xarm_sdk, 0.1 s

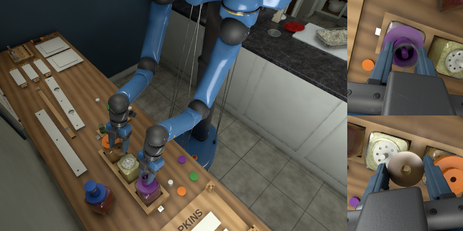R 649 130 1082, 31 15 -94, 44 -90 0, 55. L 646 320 1087, 35 5 -94, 13 -99 0, 36. Base. Camera 803 640 1913, -43 -45 -78, -74 68 1
right.set_servo_cartesian([649.3, 129.8, 1082.3, -179.9, -20.0, 26.0])
right.set_gripper_position(499)
left.set_servo_cartesian([645.6, 319.9, 1086.5, 180.0, -20.7, 7.6])
left.set_gripper_position(323)
base.move(0.0, 0.0, 0.0)

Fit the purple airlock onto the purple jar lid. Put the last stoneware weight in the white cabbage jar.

right.set_servo_cartesian([648.6, 129.7, 1082.3, -179.9, -20.1, 26.0])
right.set_gripper_position(432)
left.set_servo_cartesian([644.5, 320.0, 1087.1, 180.1, -20.0, 7.6])
left.set_gripper_position(468)
